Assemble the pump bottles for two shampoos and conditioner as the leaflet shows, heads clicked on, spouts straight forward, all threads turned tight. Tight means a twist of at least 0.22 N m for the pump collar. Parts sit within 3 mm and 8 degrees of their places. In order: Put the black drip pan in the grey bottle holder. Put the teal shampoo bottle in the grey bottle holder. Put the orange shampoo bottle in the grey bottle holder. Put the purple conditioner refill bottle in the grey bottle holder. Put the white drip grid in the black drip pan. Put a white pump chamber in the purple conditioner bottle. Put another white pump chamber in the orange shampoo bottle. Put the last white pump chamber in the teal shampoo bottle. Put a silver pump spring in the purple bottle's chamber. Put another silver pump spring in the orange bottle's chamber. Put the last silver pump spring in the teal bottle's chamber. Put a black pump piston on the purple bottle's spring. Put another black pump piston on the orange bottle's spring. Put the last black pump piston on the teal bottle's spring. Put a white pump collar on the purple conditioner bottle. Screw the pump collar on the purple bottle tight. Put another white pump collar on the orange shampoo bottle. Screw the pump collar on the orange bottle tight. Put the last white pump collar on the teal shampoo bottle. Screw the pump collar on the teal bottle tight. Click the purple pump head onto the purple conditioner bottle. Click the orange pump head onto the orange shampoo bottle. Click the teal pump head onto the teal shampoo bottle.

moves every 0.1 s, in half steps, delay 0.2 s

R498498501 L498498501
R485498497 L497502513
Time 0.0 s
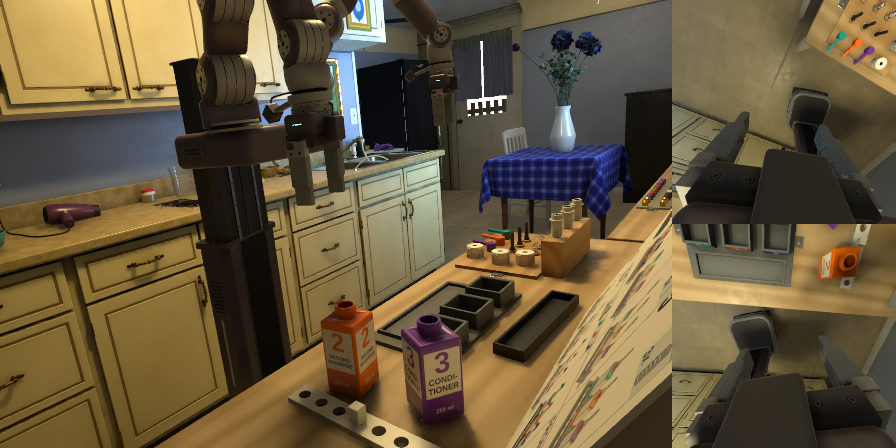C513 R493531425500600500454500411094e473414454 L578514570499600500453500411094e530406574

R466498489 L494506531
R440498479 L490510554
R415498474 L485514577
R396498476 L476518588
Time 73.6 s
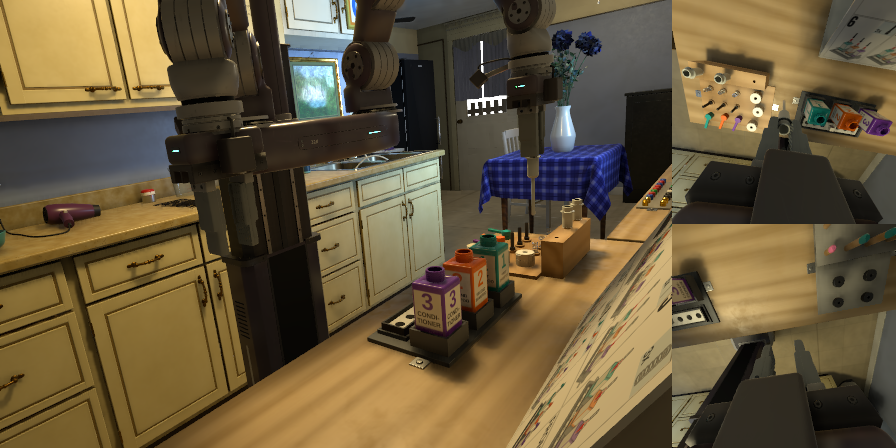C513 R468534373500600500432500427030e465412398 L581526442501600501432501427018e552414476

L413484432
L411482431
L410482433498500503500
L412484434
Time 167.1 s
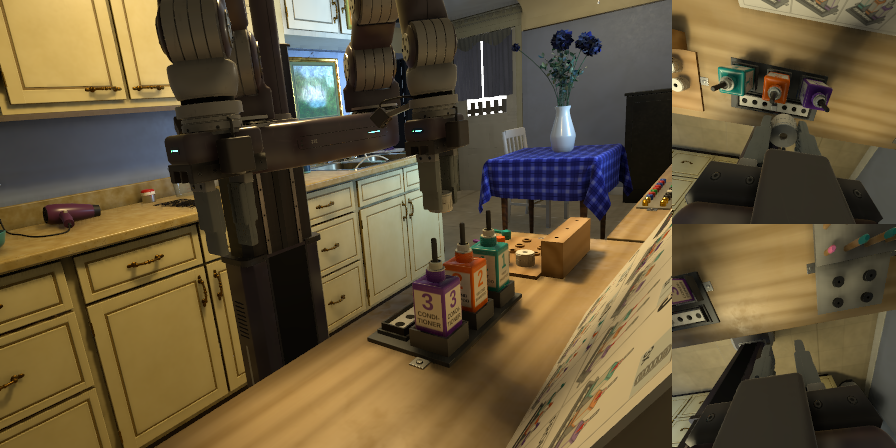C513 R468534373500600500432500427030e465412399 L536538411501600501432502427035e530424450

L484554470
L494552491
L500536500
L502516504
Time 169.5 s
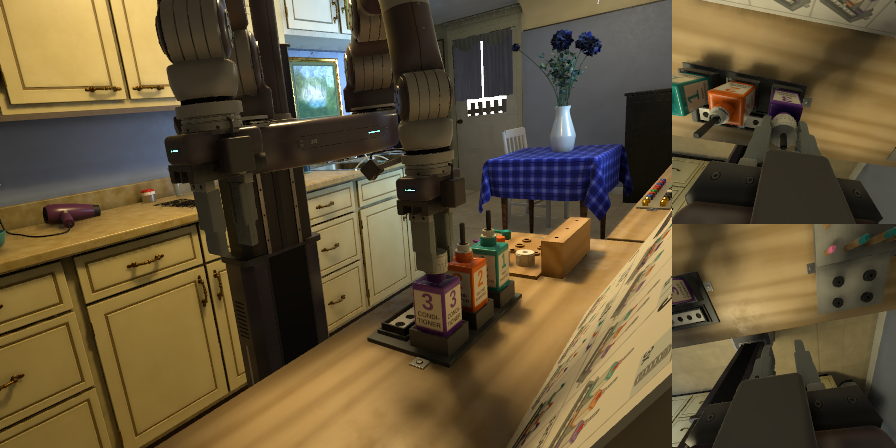C513 R468534373500600500432500427030e465412399 L531558400501600500432500427035e528442440

hold
hold
hold
hold
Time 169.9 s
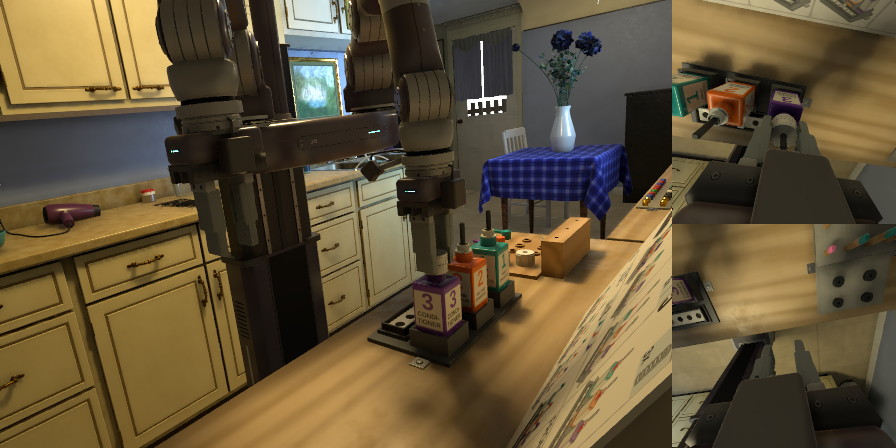C513 R468534373500600500432500427030e465412399 L531558400501600500432500427035e528442440

hold
L499498504500524500500
L499498504500552500500
L501498503500578500500
L501498503501596498500
L499498504501604498500
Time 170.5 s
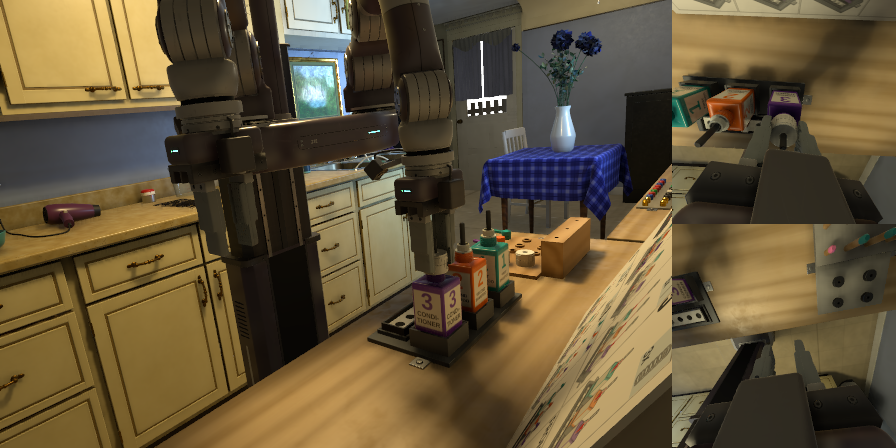C513 R468534372500600500432500427030e465412399 L531558400500600500415500447035e529441440

L499500504501606498500
L502500504501606498500
L502498504501606498500
L501498503501606498500
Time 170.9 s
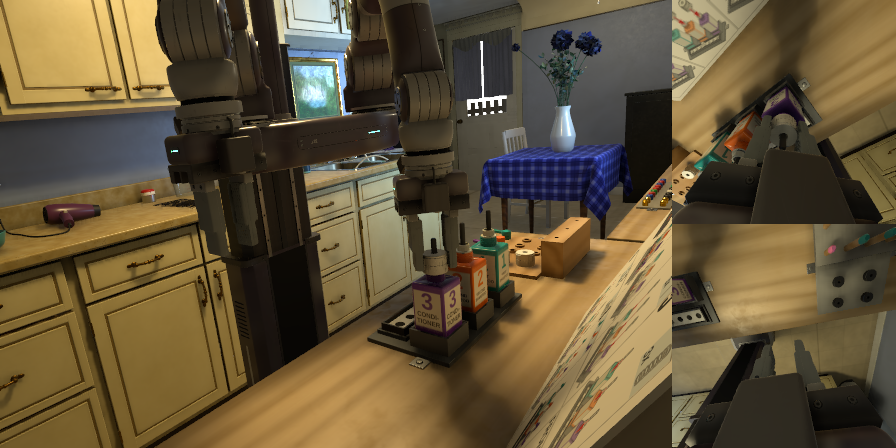C513 R468534372500600500432500427030e465412399 L531558400500600500402500522035e529442440

L501498503499606497500
L501498503499606497500
L501498503499606497500
L501500503501606498500
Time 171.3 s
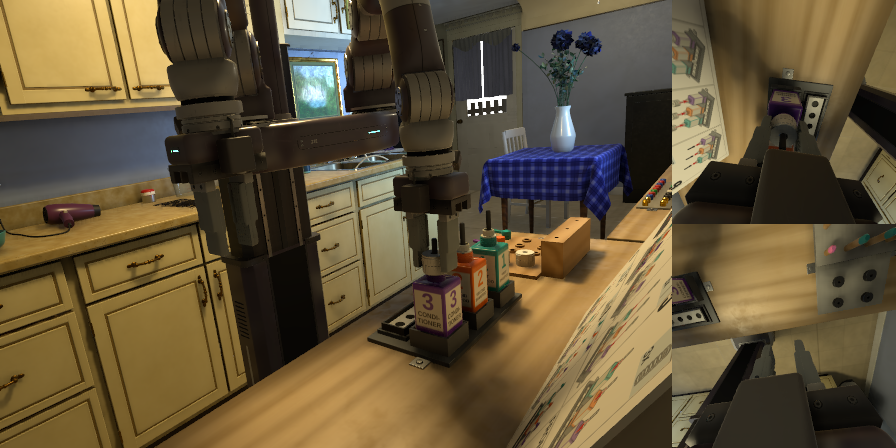C513 R468534373500600500432500427030e465412399 L531558401500600500447500585035e529442440

L501498503501606498500
L501498503498606499500
L501498503498606499500
L501498503499606497500
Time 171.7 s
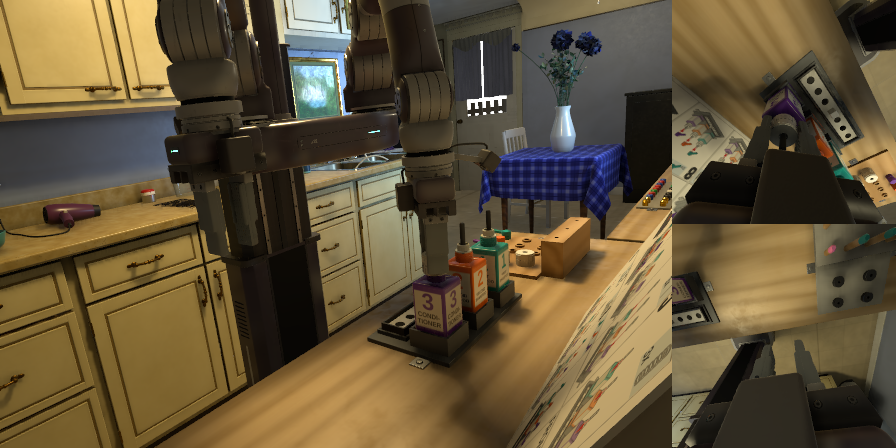C513 R468534372500600500432500427030e465412399 L531558401500600500524500597035e528442440

L501498503499602497500
L501498503500586500500
L502498501500566500510
L501498503498538499507
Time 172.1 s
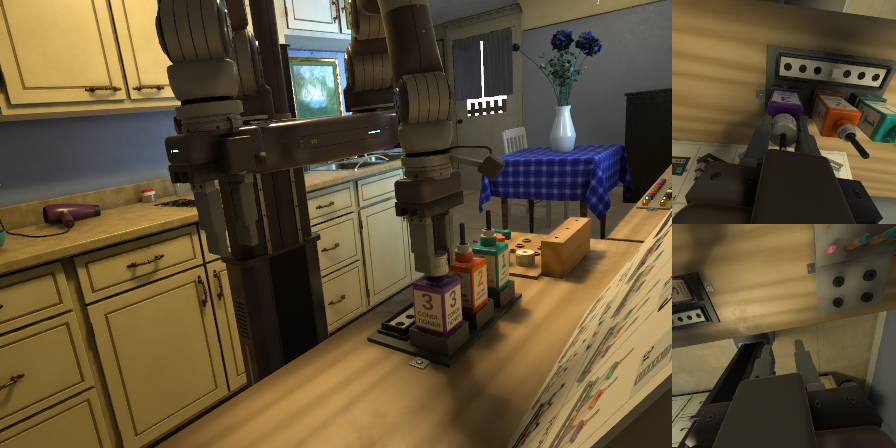C513 R468534373500600500432500427030e465412399 L531558401501600500584500554035e528442440

L501498503
hold
L501500503500494500500
L501500503500472500500
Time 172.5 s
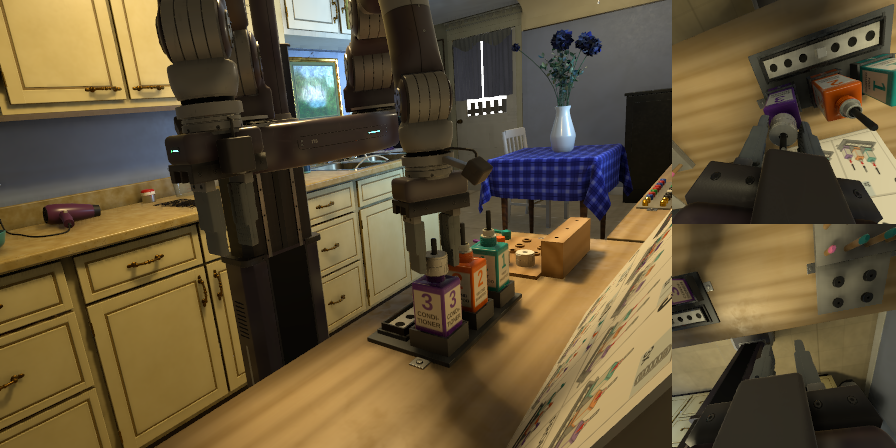C513 R468534373500600500432500427030e465412399 L531558401501600499595500533042e528442440

L501498503500446500500
L501498503500416500500
L501498503499396502500
L499498504499386502500
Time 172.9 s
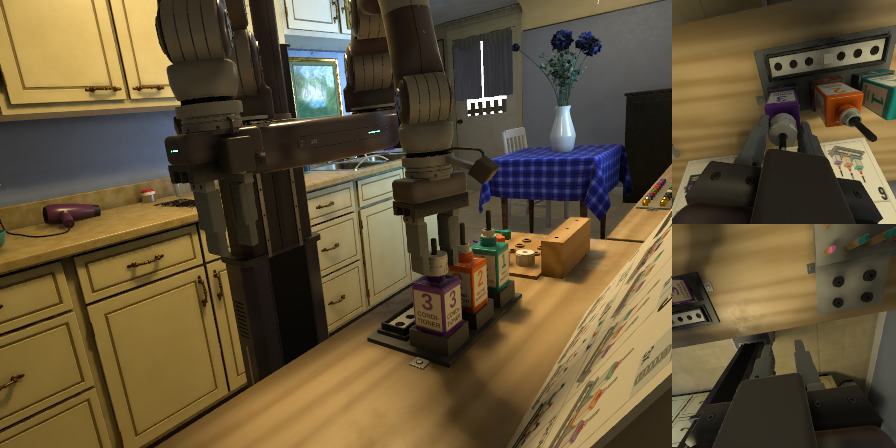C513 R468534372500600500432500427030e465412399 L531558401501600500575500566042e528442440

L499498504499384502500
L499498502500384500500
L499498502500384500500
L501498503499384502500
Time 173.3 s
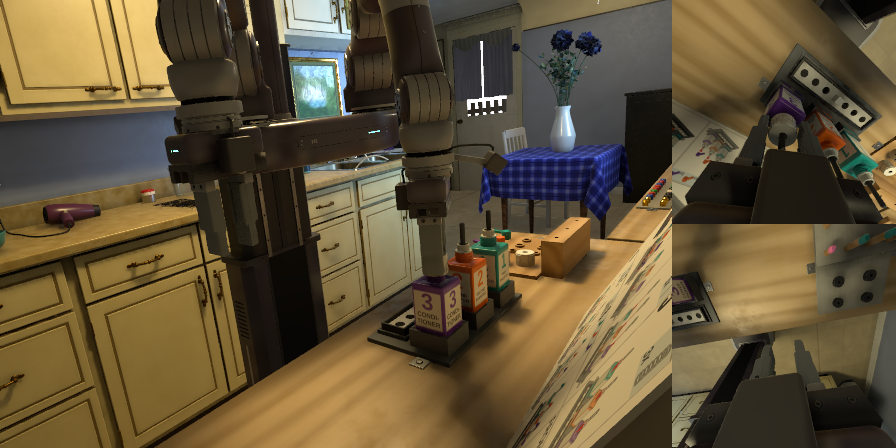C513 R468534373500600500432500427030e465412399 L531558401501600500499500600042e528442440

L501498503499384502500
L501498503499386502500
L499498504499384502500
L501498503499384502500
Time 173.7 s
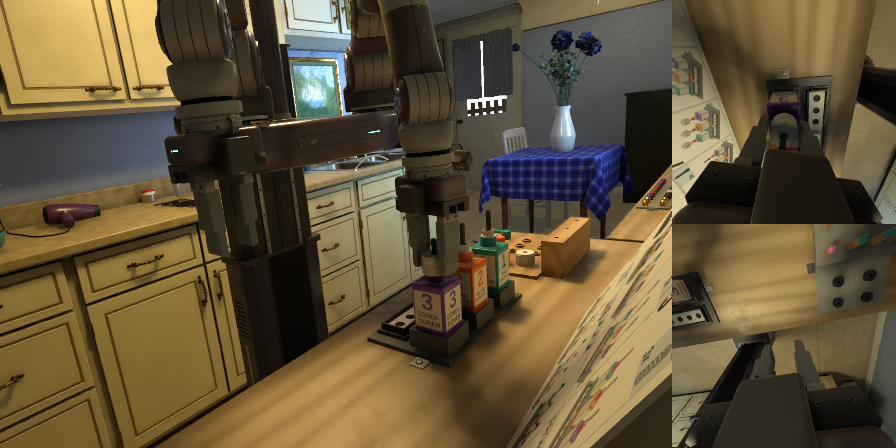C513 R468534373500600500432500427030e465412399 L531558401501600500430501572042e528442440

L501498503501384503500
L501498503501384503500
L501498503500384500500
L499498502500384500500
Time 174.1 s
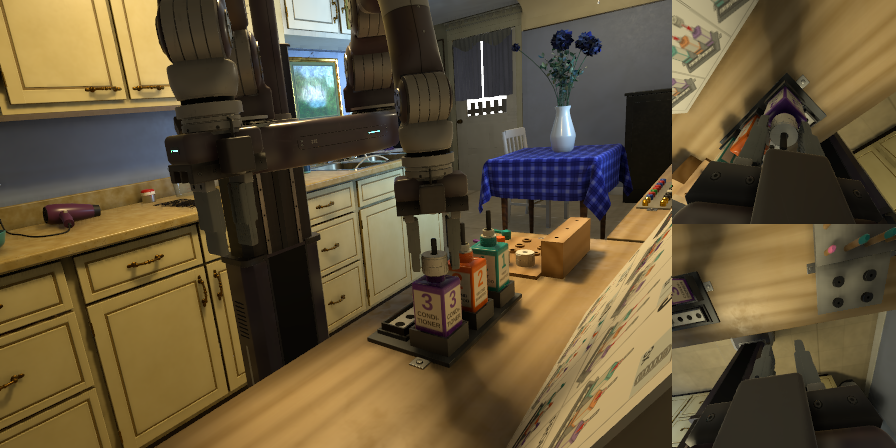C513 R468534373500600500432500427030e465412399 L531558401500600500402500482042e529442440

L498498503499384502500
L499498504499384502500
L501498503499384502500
L501498503499384502500
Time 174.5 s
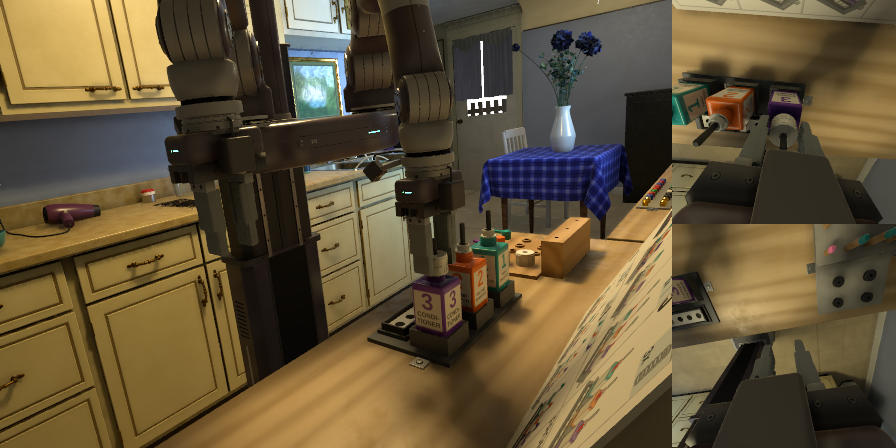C513 R468534373500600500432500427030e465412399 L531558401500600500450500413042e528442440

L501498503499384502500
L501498503500386500500
L499498502500384500500
L499498502497384501500
